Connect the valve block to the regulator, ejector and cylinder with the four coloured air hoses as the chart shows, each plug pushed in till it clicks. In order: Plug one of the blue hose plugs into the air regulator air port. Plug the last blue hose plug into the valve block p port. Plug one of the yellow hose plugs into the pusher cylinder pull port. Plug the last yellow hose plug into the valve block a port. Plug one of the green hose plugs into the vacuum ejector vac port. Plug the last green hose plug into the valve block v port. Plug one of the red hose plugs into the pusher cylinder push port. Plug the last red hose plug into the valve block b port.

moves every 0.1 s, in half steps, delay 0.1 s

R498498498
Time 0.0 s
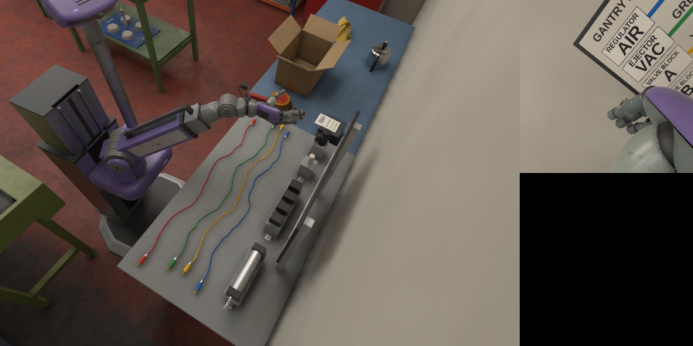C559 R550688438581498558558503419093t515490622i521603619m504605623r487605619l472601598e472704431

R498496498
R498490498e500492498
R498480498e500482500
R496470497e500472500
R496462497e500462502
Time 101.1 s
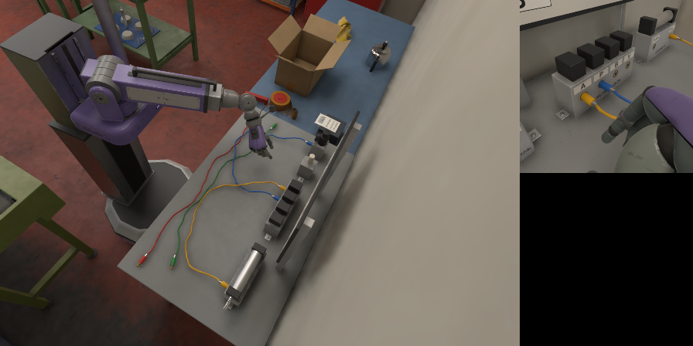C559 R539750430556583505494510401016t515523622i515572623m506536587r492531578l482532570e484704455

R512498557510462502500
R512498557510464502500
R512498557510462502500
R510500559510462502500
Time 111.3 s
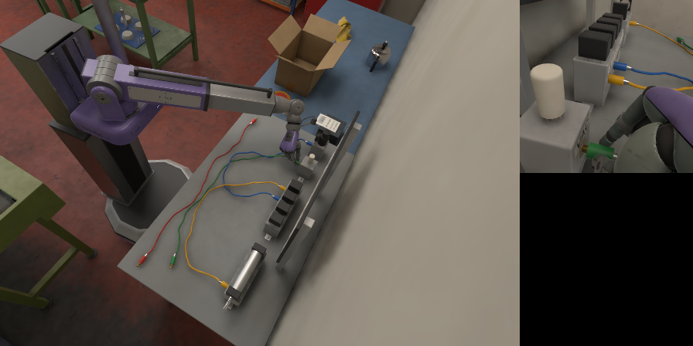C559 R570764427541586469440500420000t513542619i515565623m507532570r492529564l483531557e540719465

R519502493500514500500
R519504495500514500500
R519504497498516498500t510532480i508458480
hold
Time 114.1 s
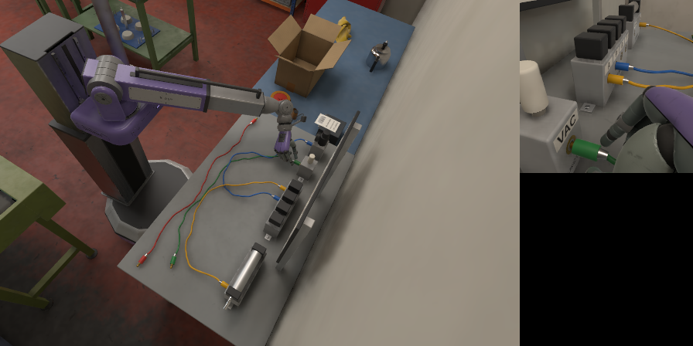C559 R566765428553579469450500413010t515527622i515568623m506536587r492531579l482532571e526723467

hold
Rt500502500i500497500
Rt500505500i501494499
hold
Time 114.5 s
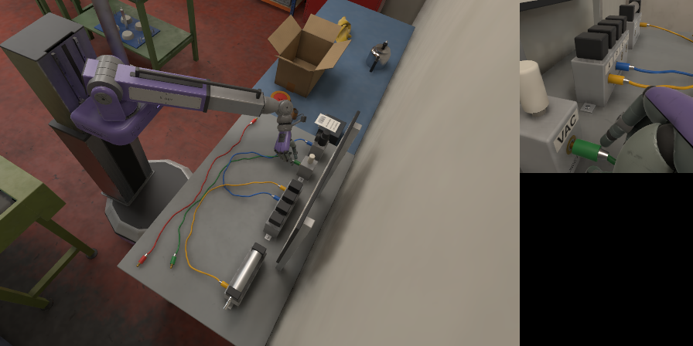C559 R566765428553579469450500413007t515529622i515565623m506536587r492531579l482532571e526723467

Rt500505500
Rt500505500i499505501
Ri499506501
Rt500504500
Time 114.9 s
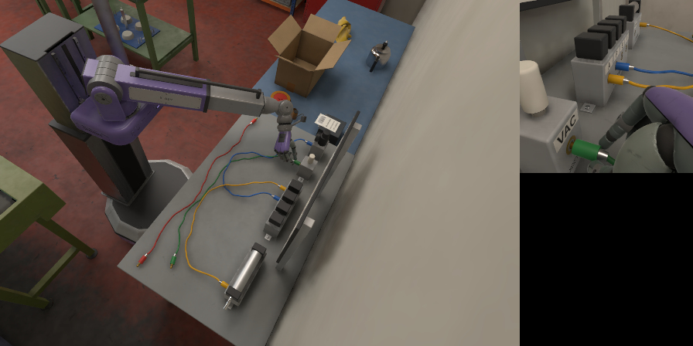C559 R566765428553579469450500413002t515534622i515565623m506536587r492531579l482532571e526723467

Rt500504500
Rt500501500i500497500
Rt501508497i501489499m500499498r500500498l501500498
Rt502517492i503479495m500498496r500499496l501499497
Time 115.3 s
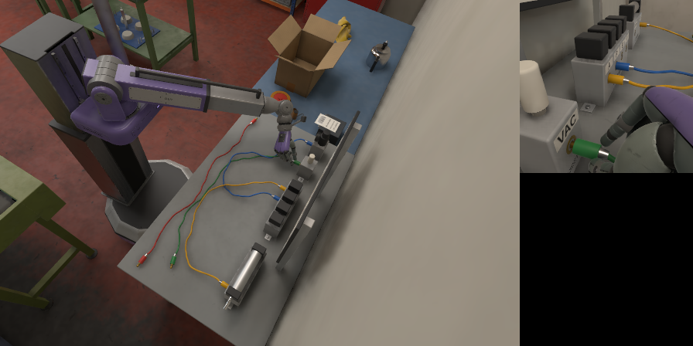C559 R566765428553579469450500413000t515537622i515565623m506536587r492531578l482532571e526723467

Rt504526486i505472490l502499496
Rt504522489i504477493m501498496r500499496l502499496
R509498497500512500500t504523488i504476491m501498496r500499496l502500496
R515498497500524500500i505475490m501498496r500499496l501499496
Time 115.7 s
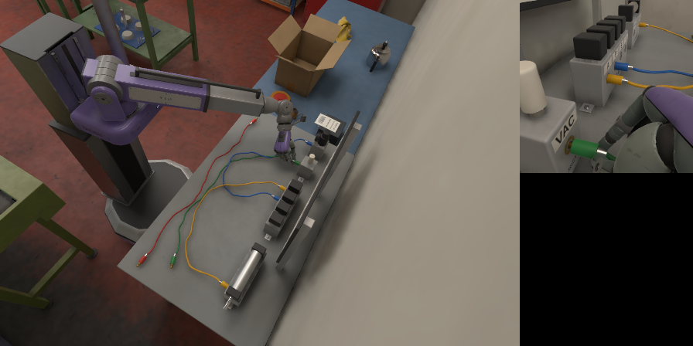C559 R566765428552579468448500415000t515541620i517561622m507535583r492530574l483531566e527723467

R521498496500528500500t504525487i504472489m500498496r500499496l501499496
R526500492500526500500m500498496r500499496l501499496
R526500492500522498500m500499496r500499496
R526502492500518498500m500499496r500499496l501500498
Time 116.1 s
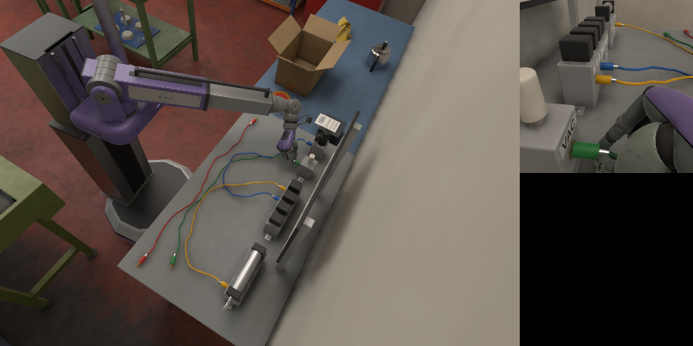C559 R568765428546579460434500425000t512542619i516562622m506535581r492529570l484530561e535722469

R523500496500512500500m500499496r500499496l500501498
R523502494498508500500
R521502494t508521489m501499496r499500496l500501499
R519502493500500498500
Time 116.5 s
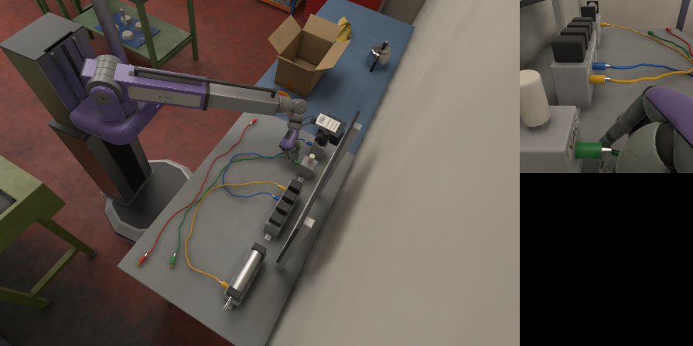C559 R569765428541579455427499432000t510546618i515565623m506537580r492528567l483530558e542723469

Rm501499496l500501499
hold
hold
R505502495498482498500m500499497r500501498
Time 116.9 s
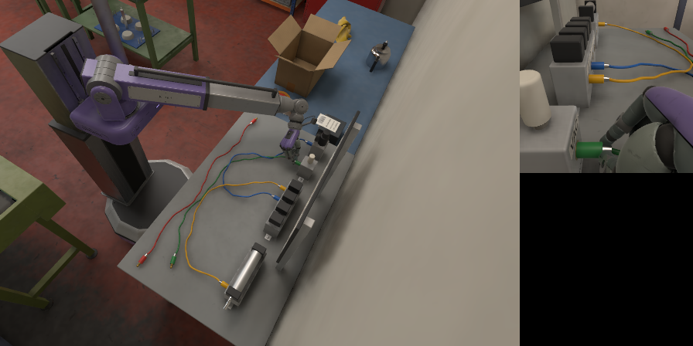C559 R569765428541579455426500433000t510547618i515566623m507537577r492528565l483531557e543723469

R492502499498468498500
R486502500500466500500
R486502501500472500500t507520489m500498498
R489500502t505519491i504472490m500498498
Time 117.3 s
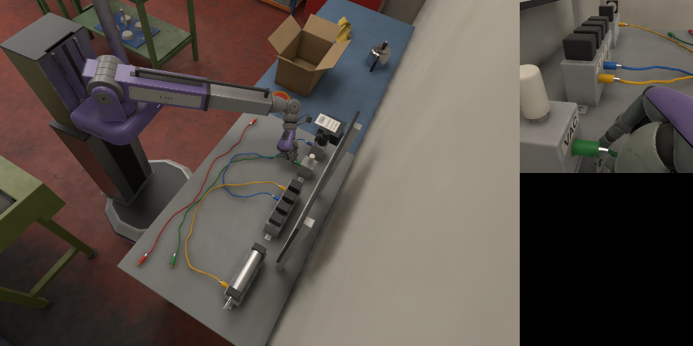C559 R568765429548579463439500421000t514545619i517564623m507536575r492529564l483531557e534723469

Rt503516492i503476492m500498498l501500500
Rt503520490i503473490m500499497
Rt504523488i504471489m500499497
Rt504524487i504469488m500499497
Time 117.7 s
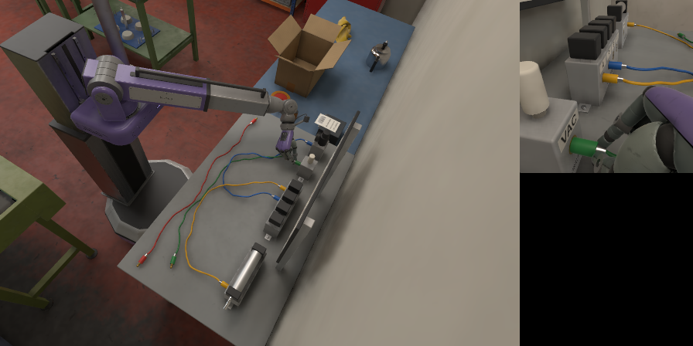C559 R567765429550579464443500418000t516543620i519562623m507534572r492529564l483531556e531723469

Rt503521489i502472489m500499500r499500500l500500502
R496498499t501505496i501487496m500500506r500500503l501500506
Rt500487501i500504500m500501512r499501511l500501508
Rt499480502i498510501m500501511r500501508l500500508
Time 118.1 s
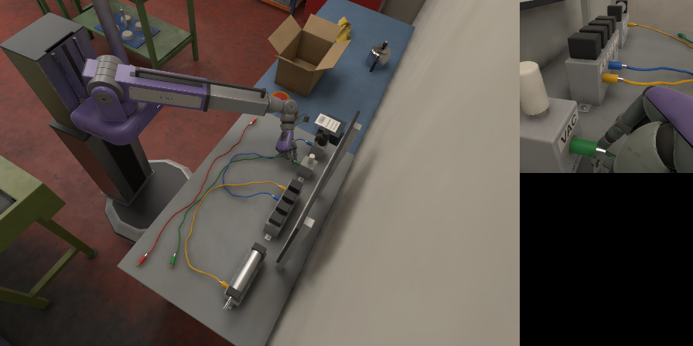C559 R567765429550579464443500418000t516542620i517562622m507533574r492529567l483531559e531723469

Rt499479502i498511501m500503509
Rt499488501i498509501m500501503r500501503l500500503
Rt500496500i500503500m500501503r500501503l500501502
Ri500499500m499501503r500501503l500501502
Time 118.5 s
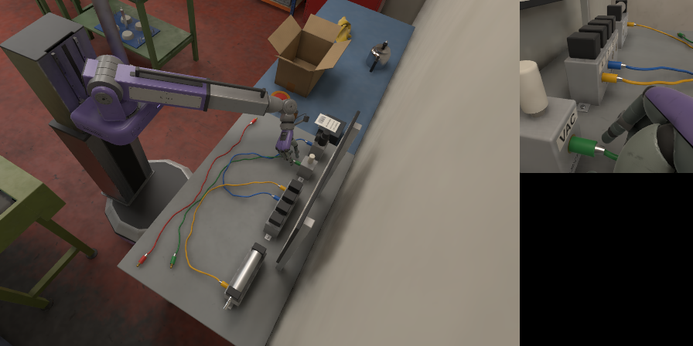C559 R567765429550579465443500418017t515522622i515573623m507535584r492530575l482531566e530723469

Rt500501500i500499500r500501503l500501505
hold
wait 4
R498494500
R496488501
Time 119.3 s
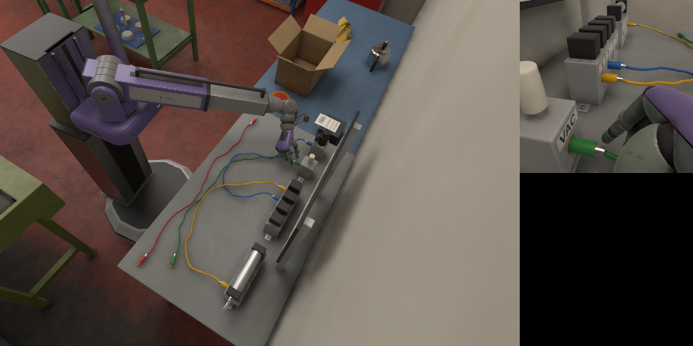C559 R567765429550579464443500418016t515523622i515572623m506536587r492532579l482532570e530723469

R482468507
R460440517500498500500
R437424509499492506500
R423432486496484513500
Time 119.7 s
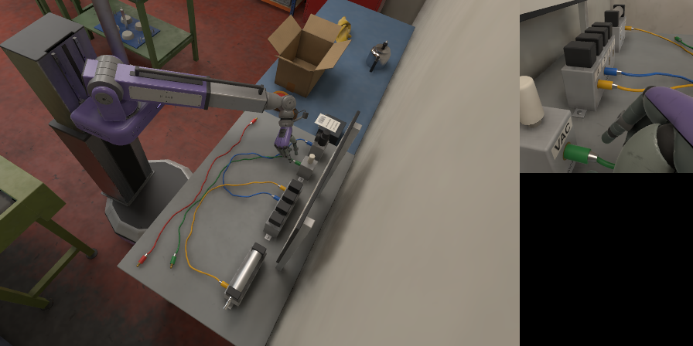C559 R562757431550579465444500417016t515523622i515572623m506536587r492532579l482532570e523714471

R422454460492478521500
R431474443490474525500
R445488433490472525500
R450494430490472525500
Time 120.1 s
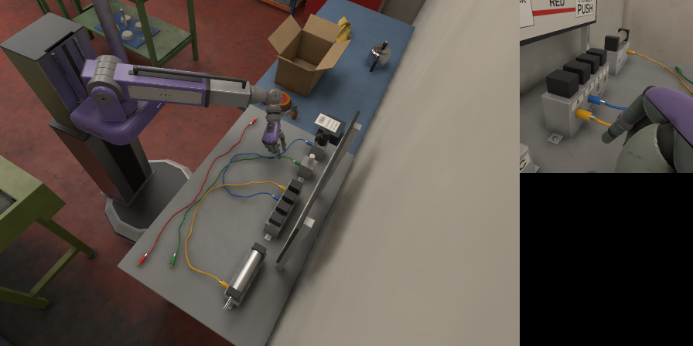C559 R549749425545584468456490411016t515523622i515572623m506536587r492532579l482532570e510709465

R450496430490472525500
R450498430490472525500
R450498430490472525500
R451496430490472525500
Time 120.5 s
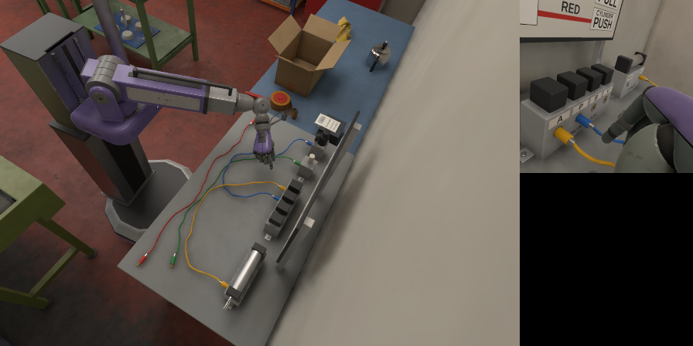C559 R537749409534589471482476405016t515523622i515572623m506536587r492532579l482532570e495709450

R452496428490472525500
R454496429490472525500
R458498429490472523500
R462498428490472525500
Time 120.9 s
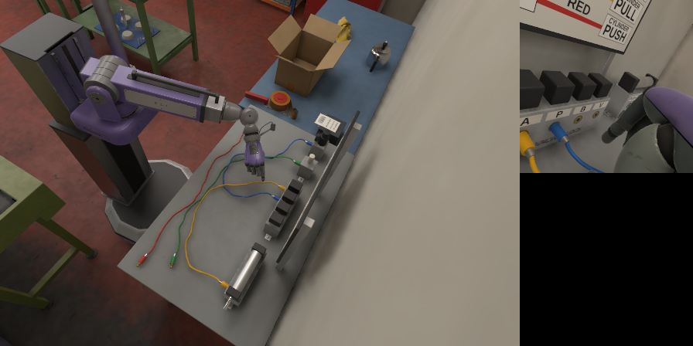C559 R529749397525592471503469405016t515523622i515572623m506536587r492532579l482532570e487708441

R465498425490472525500
R469498423490472525500
R471498422490472523500
R474498418490472525500
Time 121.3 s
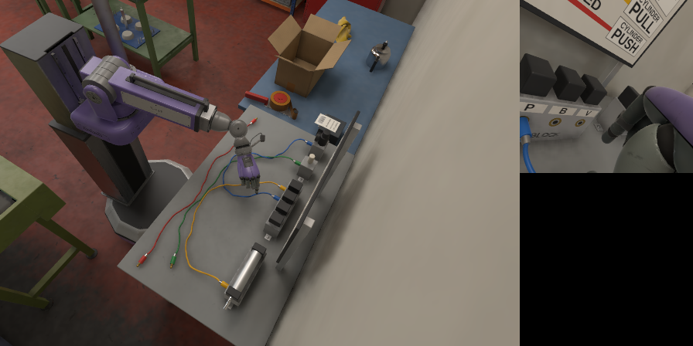C559 R521749379514594468531465411016t515523622i515572623m506536587r492532579l482532570e477707424

R472496418490472525500
R468498417490470525500
R463498420490472523500
R459498422490472523500
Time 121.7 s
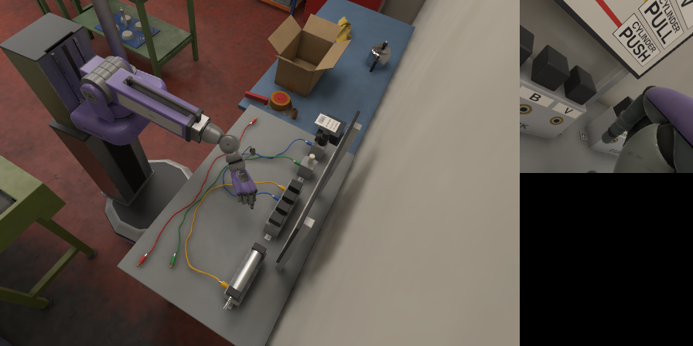C559 R515749365505593464552467421016t515523622i515572623m506536587r492532579l482532570e473707413

R455498423490472525500
R449498424488470524500
R444498427488472524500
R442500429490472525500
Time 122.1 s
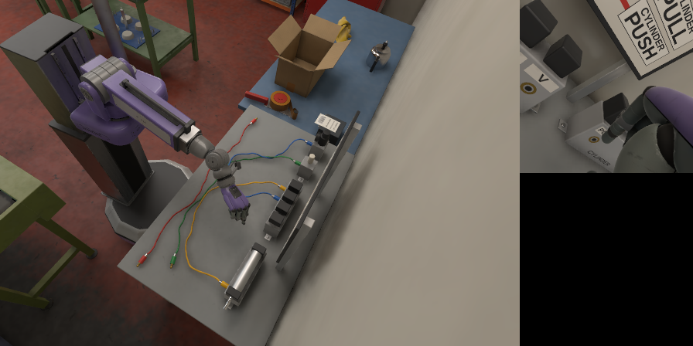C559 R506748349498591458572472436016t515523622i515572623m506536587r492532579l482532570e464706399

R439502432489472527500
R436506438490472525500
R433514443490472525500
R430522447490470525500
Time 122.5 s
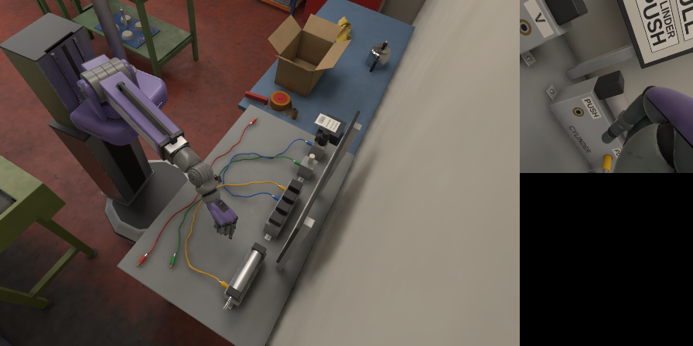C559 R494749335491586450587482454016t515523622i515572623m506536587r492532579l482532570e454705387

R428532450489470527500
R427542454489472527500
R436544462492476523500
R453538469493480519500
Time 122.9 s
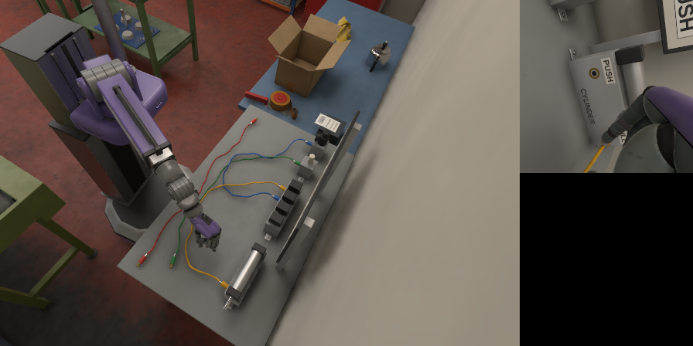C559 R478757323487580441597497476016t515523622i515572623m506536587r492532579l482532570e441711375

R471524481496486511500
R487512492499494506500
hold
R500498500
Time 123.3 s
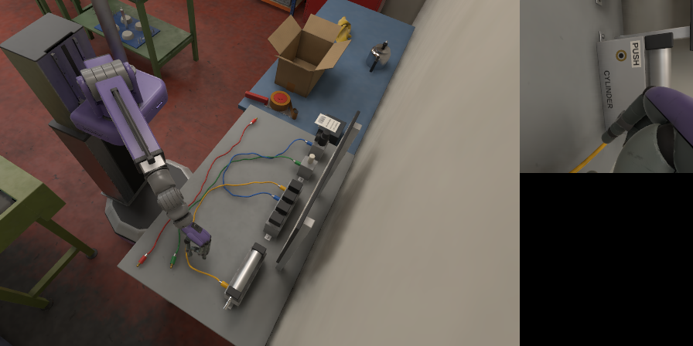C559 R473761319487578438599504484016t515523622i515572623m506536587r492532579l482532570e438713373

hold
B499500500
B491500500
B476500500
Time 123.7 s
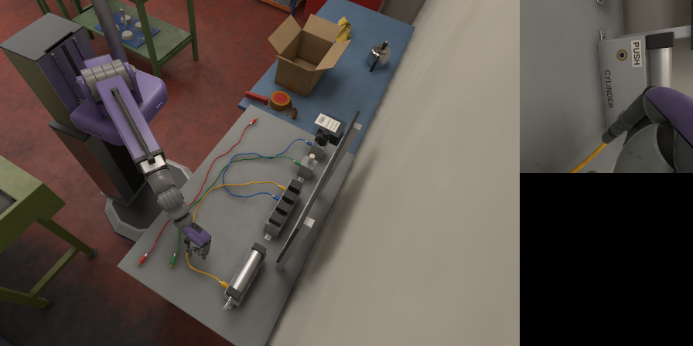C559 R472761319487578438599504483016t515523622i515572623m506536587r492532579l482532570e438713373

B460500500
B451500500
B449501500
B454501500
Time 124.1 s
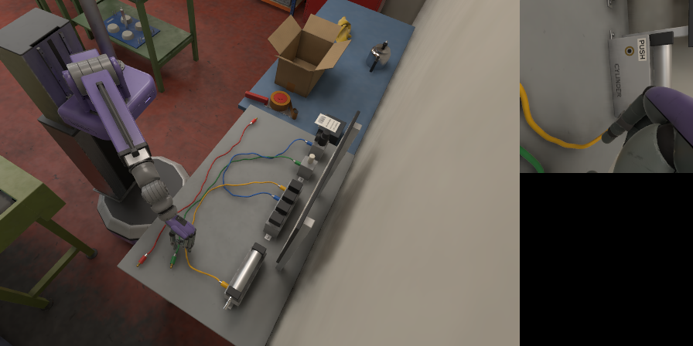C559 R456760326487578438599503483016t515523622i515572623m506536587r492532579l482532570e424713379

B465500500
B482500500
hold
hold
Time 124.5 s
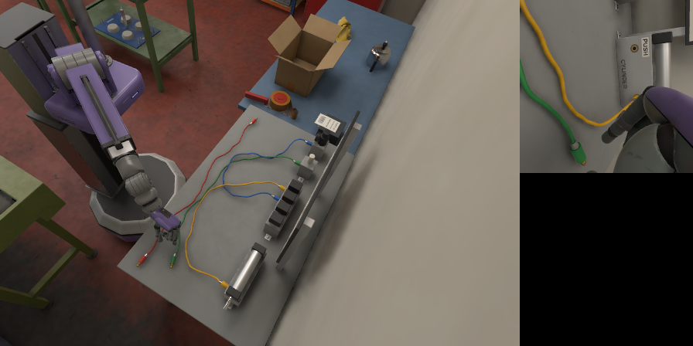C559 R445760331487578438599503483016t515523622i515572623m506536587r492532579l482532570e411713384

hold
hold
R505514481t500503500i500497500
R513532462500498500500
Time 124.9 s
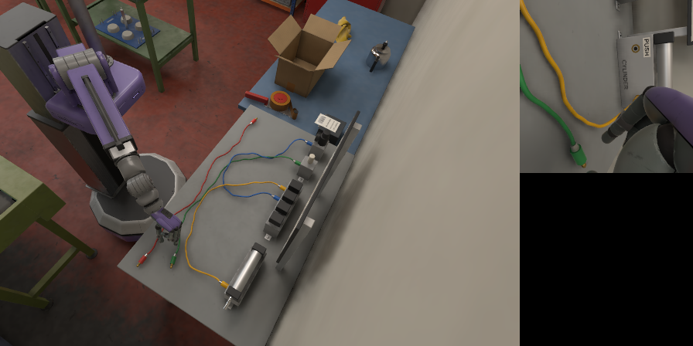C559 R446761331487578438599504483016t515523622i515572623m506536587r492532579l482532570e412713384

R517542452t500502500
R514542458502498498500
R510538469
R505534481500498500500
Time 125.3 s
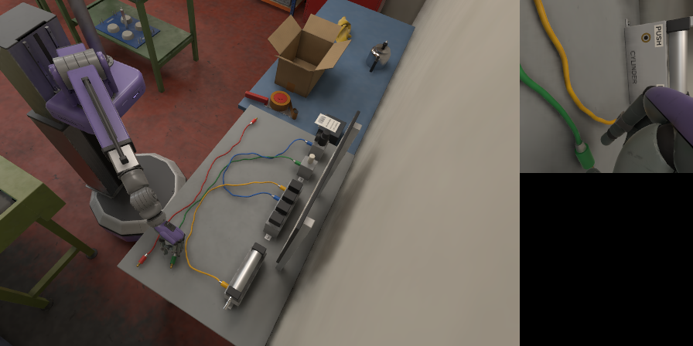C559 R449770322488578439599503484012t515525622i515570623m506536587r492532579l482532570e415720376

R502526490
R499518496
R498508498
hold
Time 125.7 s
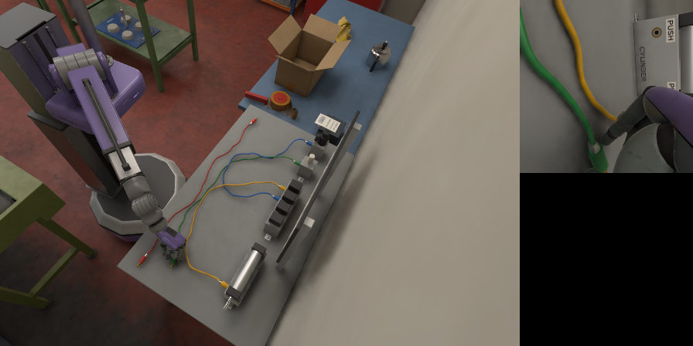C559 R450775320488578439599504485012t515525622i515569623m506536587r492532579l482532570e416725372

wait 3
R500500502
R499500504
hold
hold
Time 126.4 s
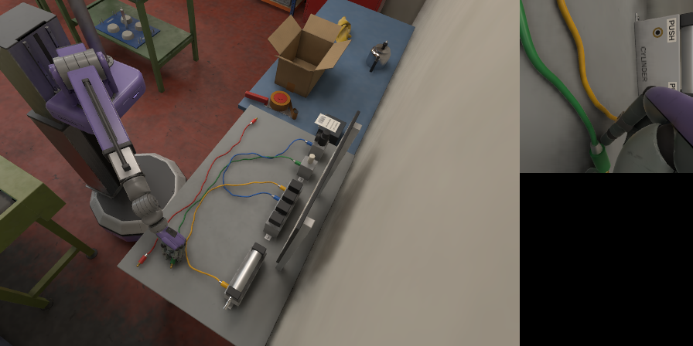C559 R450775320488578439599504485012t515525622i515569623m506536587r492532579l482532570e415725373

hold
Rt500503500i501494499
Rt500504500i501493499
Rt500504500
Rt500504500i499500500
Rt500504500i500502500
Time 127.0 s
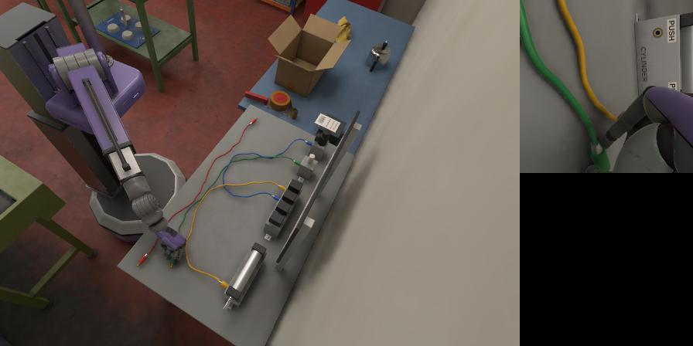C559 R450775320488578439599504485006t515529622i516563622m506536587r492532579l482532570e415725373

Rt500504500i500501500
Rt500505500
Rt500505500i500502501
hold
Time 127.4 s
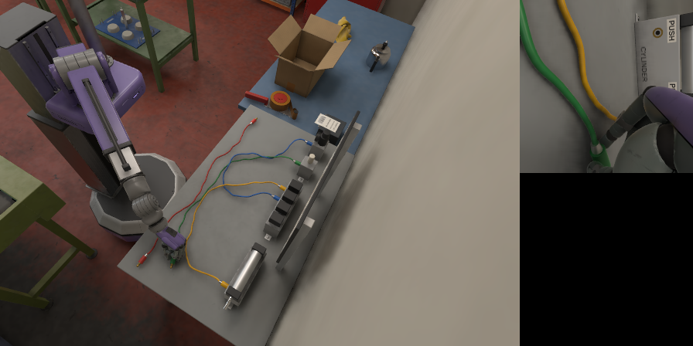C559 R450775320488578439599504485002t515534622i516564622m506536587r492532579l482532570e415725373

Rt500499500i499500500
Ri500496500
hold
hold
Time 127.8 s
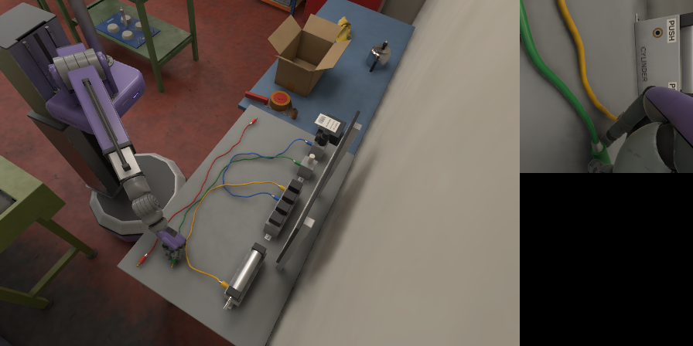C559 R450775320488578439599504485001t515534622i515565623m506536587r492532579l482532570e415725373

Rt500502499i500501500
Rt501511496i501491498m501499498r500499497l500500499
Rt502520492i503482495m501498496r500499496l501499496
Rt503524489i504475492
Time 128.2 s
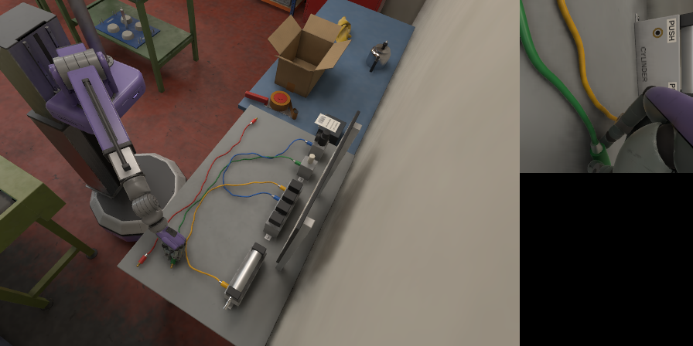C559 R450775320488578439599504485000t515535622i516564622m506536587r492531578l482532570e415725373

Rm500498496r500499496l502499496
R507478507500496500500t503524490i504476492m500498496r500499496l502500496
R519444518500488498500m500498496r500499496l501500496
R535420531500480498500t503524489m500499496r500499496l501499496
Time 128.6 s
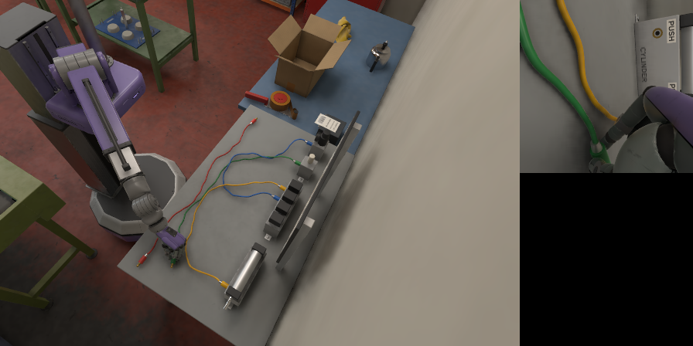C559 R451772321489578439599504487000t515537621i517562622m507533581r492530573l484531564e416721373

R548418541500472498500m500499496r500499496l500499496
R558432549500468500500m500499496r500499496
R563448554500464498500t506523489m500499496r500499496l500500498
R569464557500462498500m500499496r500499496l500501498
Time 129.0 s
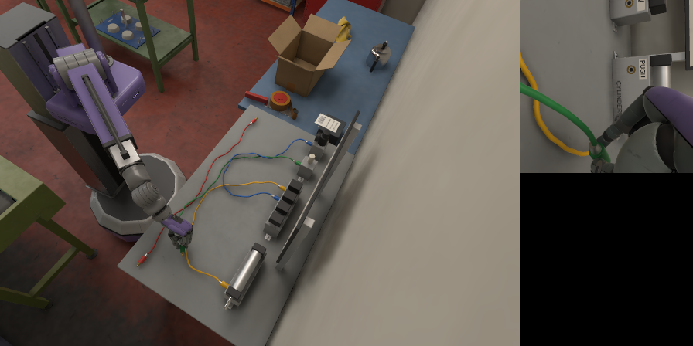C559 R461757329502578438600503507000t513537621i519562623m507532577r492529569l484530559e420710377

R571480557500462498500
R573490560500462498500t507523489m500500497r500500496l500501498
R573498560500460498500
R573500560502460498500m500500497
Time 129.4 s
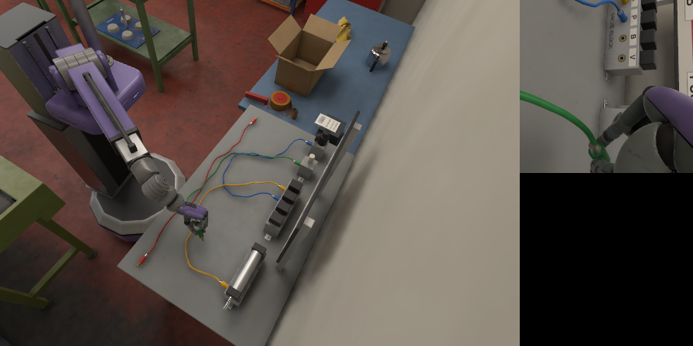C559 R475753340516578440596503529000t514537621i519562623m507532574r492528566l483531557e426708379

R573500558502462498500
R573500560501462496500
R571500559501462496500t507523489m500501499r500501498
R573500560502460498500
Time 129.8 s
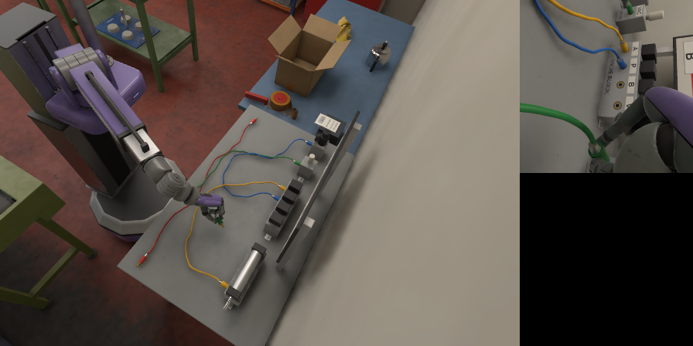C559 R492753354534578447583502556000t515537621i519562623m507532571r492528565l483531556e438708381

R573500558502460498500
R576500550502462498500
R582500539500462498500
R584498521500466498500
